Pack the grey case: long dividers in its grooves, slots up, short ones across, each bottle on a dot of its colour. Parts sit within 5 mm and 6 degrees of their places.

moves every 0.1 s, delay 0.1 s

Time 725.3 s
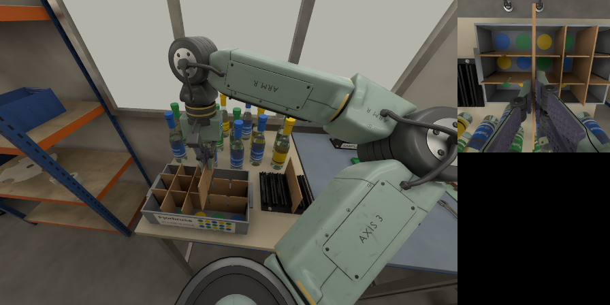C542 R488580322499600494400500510002e569540293 E506542

R500514499
R500514500
R500512501
R500509502499500500500
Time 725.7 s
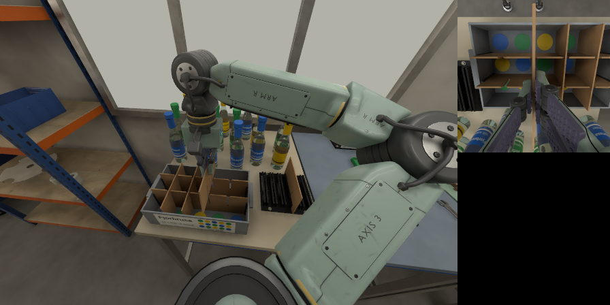C542 R488586322499600494401500511002e570542293 E506542

R501506503
R501504504500500500500
R500504502502500500500
R500505499503500500500
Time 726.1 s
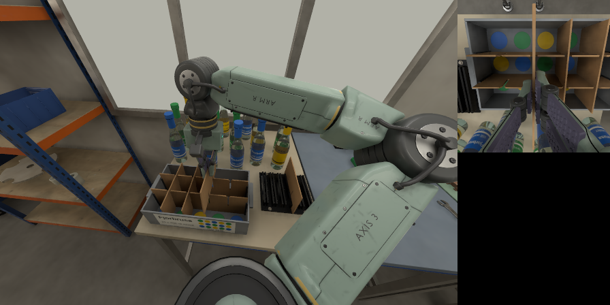C542 R488588323499600493401500511002e571544294 E506542

R500508498504500499500
R500512497505500499500
R500518497
R500523498e505515505
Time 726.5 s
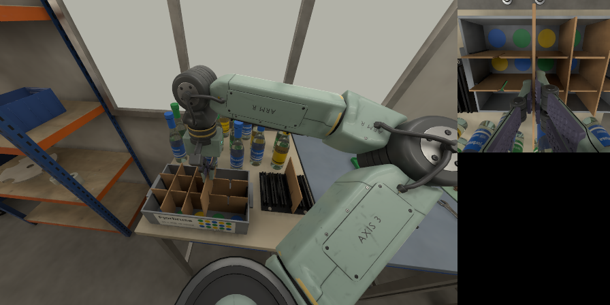C542 R488592322501600499401501510002e572544293 E506542

R500525499e505524511
R500523499e504522510
R500521499
R500520499
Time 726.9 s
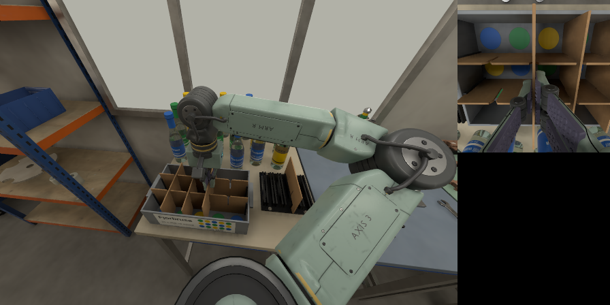C542 R488602322500600499401500511002e573551296 E506542

R500515500
R500510500
R500505500
hold
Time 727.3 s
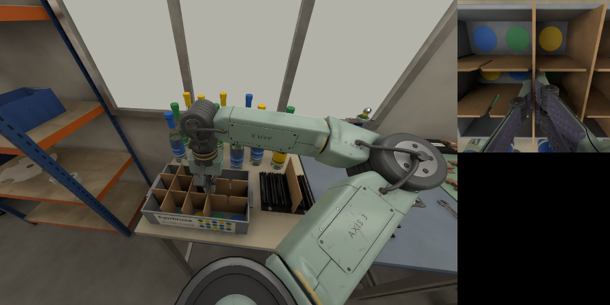C542 R488608321500600499401500511002e574554297 E506542

hold
R500500500500500500512
hold
hold
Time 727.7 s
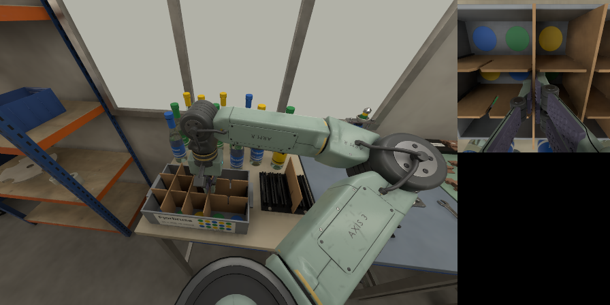C542 R488608321500600500401500511004e574554297 E506542

hold
hold
hold
R500497500
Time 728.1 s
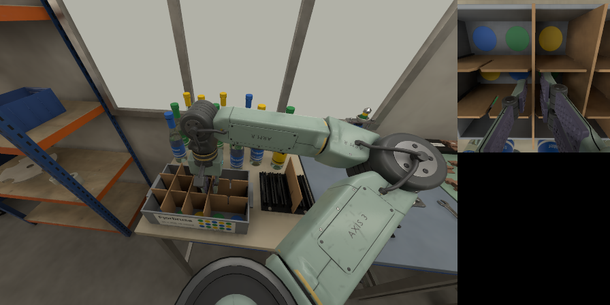C542 R488608321500600500401500511018e574554297 E506542

R500491500
R502481501
R507471502
R518471503
